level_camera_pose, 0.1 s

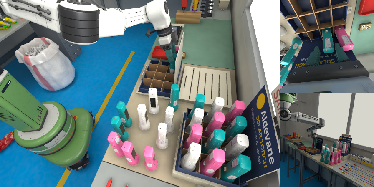R 108 486 619, 29 95 -10, 31 0 95, 51. Base. Camera 630, -8 78 62, 99 11 0
R527622405529595490531500595051 B500500500

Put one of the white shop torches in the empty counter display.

R522617399528595488540500592051
